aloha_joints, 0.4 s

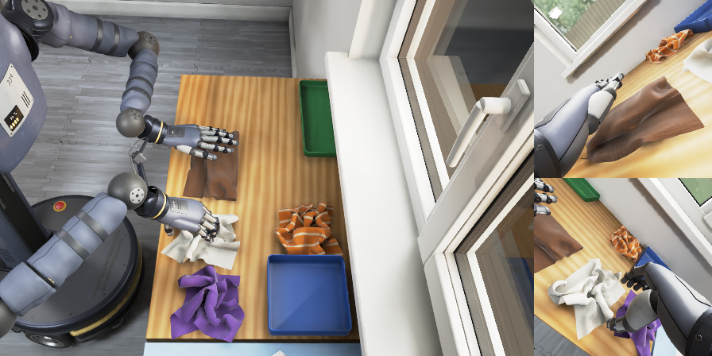R joints 74 50 -75 113 56 -70 46, 551 -157 873, 0 0 -100, 95 32 0, 70, tips 15 4 125, 21 89 126, 4 89 125, -12 90 121, -27 91 108. L joints 48 35 -80 122 -11 -92 86, 523 108 791, 45 7 -89, -88 -14 -46, 28, tips 56 -104 75, 27 -141 100, 4 -153 102, -18 -145 98, -39 -120 89. Torso joints 591. Base. Camera 755 -698 1846, -4 59 -80, 99 14 5
[0.833, 0.614, -1.391, 2.121, -0.193, -1.613, 1.504, 0.29, 0.056, -0.104, 0.075, 0.027, -0.141, 0.100, 0.004, -0.153, 0.102, -0.018, -0.145, 0.098, -0.039, -0.120, 0.089, 1.294, 0.871, -1.303, 1.971, 0.977, -1.217, 0.794, 0.73, 0.015, 0.004, 0.125, 0.021, 0.089, 0.126, 0.004, 0.089, 0.125, -0.012, 0.090, 0.121, -0.027, 0.091, 0.108, 0.591, 0.000, 0.000, 0.000]

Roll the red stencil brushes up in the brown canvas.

[0.772, 0.591, -1.475, 2.028, -0.375, -1.560, 1.602, 0.30, 0.056, -0.104, 0.075, 0.027, -0.144, 0.096, 0.004, -0.153, 0.102, -0.017, -0.144, 0.098, -0.040, -0.122, 0.085, 1.295, 0.871, -1.302, 1.971, 0.978, -1.218, 0.794, 0.73, 0.015, 0.004, 0.125, 0.021, 0.090, 0.125, 0.004, 0.090, 0.125, -0.012, 0.089, 0.121, -0.027, 0.091, 0.109, 0.591, 0.000, 0.000, 0.000]
